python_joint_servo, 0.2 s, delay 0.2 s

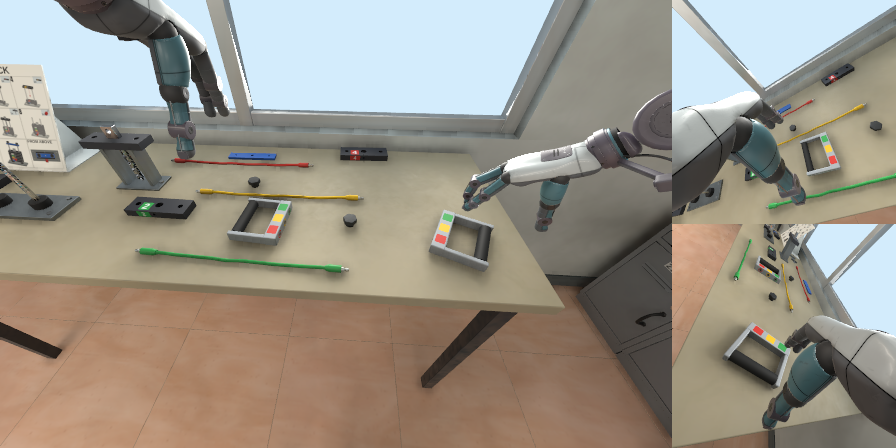R joints 92 82 -52 115 105 -61 -34, 638 -377 84, 7 -1 -100, 50 87 3, 119, tips 21 -14 152, 30 130 154, 6 130 155. L joints 130 57 -64 127 74 -98 65, 641 189 284, 0 0 -100, -100 0 0, 119, tips 22 14 152, 30 -130 154, 6 -130 154. Torso joints 290. Base. Camera 257 -3 442, 71 -2 -71, -3 -100 0
right.servo_j([1.604, 1.432, -0.914, 2.002, 1.829, -1.058, -0.596])
right.gripper.move(0.119)
right.move_thumb(0.021, -0.014, 0.152)
right.move_index(0.030, 0.130, 0.154)
right.move_middle(0.006, 0.130, 0.155)
left.servo_j([2.267, 0.991, -1.124, 2.217, 1.300, -1.712, 1.138])
left.gripper.move(0.119)
left.move_thumb(0.022, 0.014, 0.152)
left.move_index(0.030, -0.130, 0.154)
left.move_middle(0.006, -0.130, 0.154)
torso.move(0.290)
base.move(0.000, 0.000, 0.000)

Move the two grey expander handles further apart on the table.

right.servo_j([1.616, 1.433, -0.920, 1.996, 1.857, -1.107, -0.575])
